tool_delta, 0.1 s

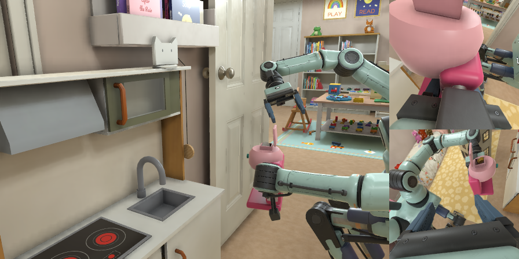R 323 210 1056, 14 62 -77, -95 30 7, 94. L 240 398 877, 31 46 84, 94 0 -34, 49. Camera 464, 0 24 97, 100 2 0

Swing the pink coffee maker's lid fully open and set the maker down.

R489491494500500500500 L493434456536500482490
